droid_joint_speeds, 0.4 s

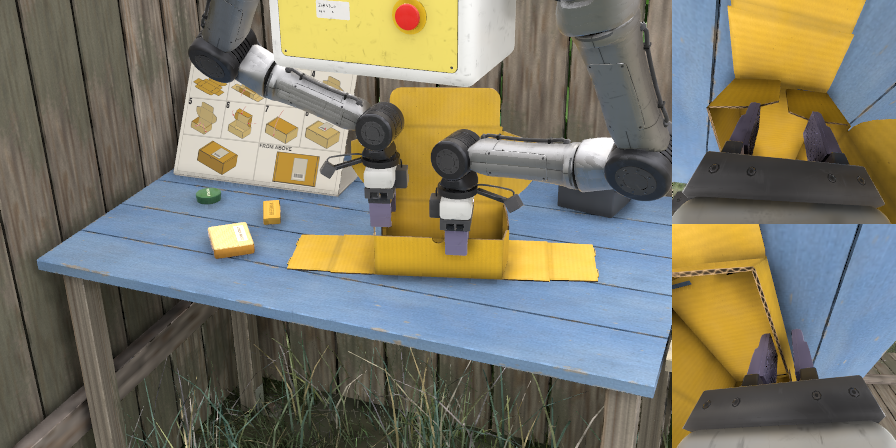R joints 25 18 -87 101 26 -85 -23, 240 -4 71, 0 0 -100, -96 -29 0, 22. L joints 39 41 -99 112 35 -71 13, 273 157 91, 1 0 -100, 95 30 1, 55. Torso joints 576. Base. Camera -1207 -564 871, 79 44 -44, 47 -88 -5

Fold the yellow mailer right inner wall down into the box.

[-0.02, 0.32, 0.41, 0.33, 0.15, -0.21, 0.47, 0.80, 0.00, -0.01, 0.00, 0.00, 0.01, -0.01, 0.00, 0.40, 0.000, 0.000, 0.000, 0.000]
